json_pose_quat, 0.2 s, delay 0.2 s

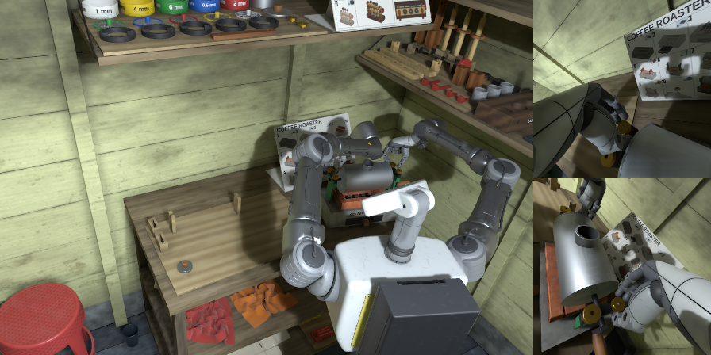R 774 -314 227, 0 0 -100, 66 76 0, 29, tips 15 28 134, 26 73 135, 7 73 135, -11 45 66. L 740 -31 227, 0 -1 -100, -49 -87 1, 29, tips 15 -28 134, 26 -73 136, 7 -73 135, -11 -45 67. Base. Camera -678 480 1202, 81 -14 -58, -12 -99 7
{"right": {"position": [0.774, -0.314, 0.227], "rotation": [0.003, 0.350, 0.937, 0.000], "gripper": 0.029, "thumb": [0.015, 0.028, 0.134], "index": [0.026, 0.073, 0.135], "middle": [0.007, 0.073, 0.135], "ring": [-0.011, 0.045, 0.066]}, "left": {"position": [0.740, -0.031, 0.227], "rotation": [0.003, 0.967, -0.254, 0.001], "gripper": 0.029, "thumb": [0.015, -0.028, 0.134], "index": [0.026, -0.073, 0.136], "middle": [0.007, -0.073, 0.135], "ring": [-0.011, -0.045, 0.067]}, "base": [0.000, 0.000, 0.000]}

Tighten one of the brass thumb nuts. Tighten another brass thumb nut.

{"right": {"position": [0.772, -0.311, 0.229], "rotation": [0.000, 0.345, 0.939, -0.002], "thumb": [0.015, 0.027, 0.134], "ring": [-0.011, 0.044, 0.070]}, "left": {"position": [0.738, -0.029, 0.227], "rotation": [-0.001, 0.969, -0.246, -0.001], "gripper": 0.030, "index": [0.025, -0.073, 0.136], "middle": [0.007, -0.074, 0.136], "ring": [-0.011, -0.044, 0.072]}}
